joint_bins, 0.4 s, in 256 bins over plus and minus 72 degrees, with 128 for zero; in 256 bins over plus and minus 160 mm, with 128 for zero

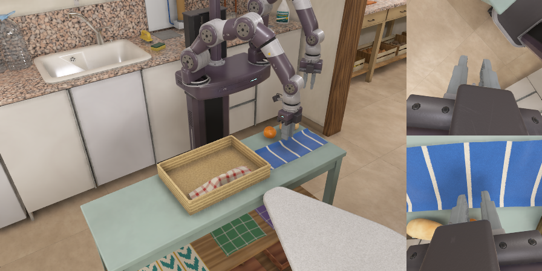R joints -23 40 23 80 0 38 16, 476 -15 76, -1 -1 -100, 13 -99 1, 22. L joints 17 -7 40 116 1 31 -71, 314 263 159, 0 -1 -100, -81 -59 1, 22. Torso joints 755. Base. Camera 1290 -893 844, -72 42 -55, 53 84 -5

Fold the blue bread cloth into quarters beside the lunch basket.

126 130 128 124 128 130 141 61 133 126 126 131 128 129 129 61 128 128 128 128
